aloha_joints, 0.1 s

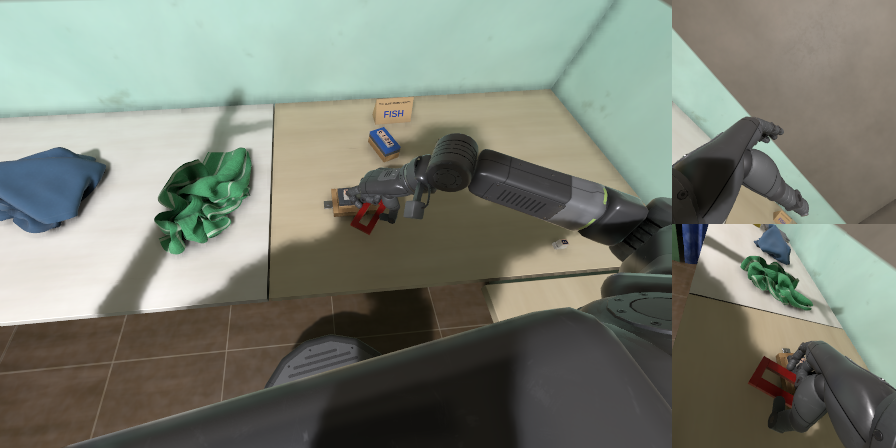R joints 36 61 -51 122 63 -54 8, 381 -180 866, -4 6 -100, 70 71 1, 27, tips 17 19 107, 16 76 108, 6 44 63, -10 42 56, -22 42 51. L joints 14 47 30 135 77 -52 89, 398 268 1281, 40 -91 8, -91 -40 -11, 96, tips 15 12 123, 21 -106 124, 4 -106 125, -13 -107 122, -28 -104 102. Torso joints 309. Base. Head -14 57. Camera 71 -17 1385, 50 -13 -86, -25 -97 1
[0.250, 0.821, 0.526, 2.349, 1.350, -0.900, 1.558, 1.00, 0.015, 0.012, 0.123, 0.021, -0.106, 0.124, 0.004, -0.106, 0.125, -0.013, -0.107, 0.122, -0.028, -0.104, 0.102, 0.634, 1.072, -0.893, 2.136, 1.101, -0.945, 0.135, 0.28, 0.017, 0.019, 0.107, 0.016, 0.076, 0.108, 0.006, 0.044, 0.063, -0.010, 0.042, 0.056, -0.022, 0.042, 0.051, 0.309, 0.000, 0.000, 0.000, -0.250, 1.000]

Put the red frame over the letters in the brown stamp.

[0.250, 0.821, 0.526, 2.348, 1.350, -0.900, 1.557, 1.00, 0.015, 0.012, 0.123, 0.021, -0.106, 0.124, 0.004, -0.106, 0.125, -0.013, -0.107, 0.122, -0.028, -0.104, 0.102, 0.618, 1.033, -0.868, 2.141, 0.955, -0.995, 0.372, 0.12, 0.017, 0.026, 0.105, 0.017, 0.067, 0.105, 0.006, 0.044, 0.063, -0.011, 0.042, 0.056, -0.022, 0.042, 0.052, 0.309, 0.000, 0.000, 0.000, -0.253, 1.000]
